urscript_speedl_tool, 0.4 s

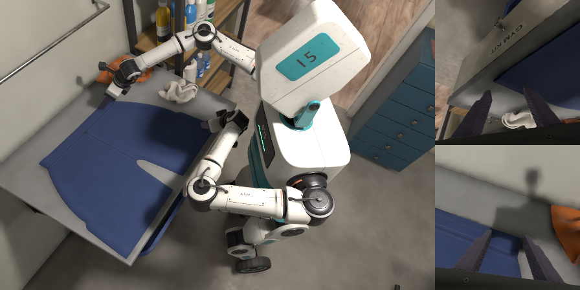R -359 998 854, -51 85 14, 26 0 97, 65. L 93 988 765, -28 79 55, -89 0 -46, 65. Base. Camera 1201, 10 83 55, 99 -12 0

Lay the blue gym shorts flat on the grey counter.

speedl(in_tool([-0.012, 0.000, 0.020, -0.01, 0.00, 0.02]), a=5) # right
rq_move(125) # right
speedl(in_tool([0.000, 0.000, 0.000, 0.00, 0.00, 0.00]), a=5) # left
rq_move(126) # left
set_base([0.000, 0.000, 0.000])
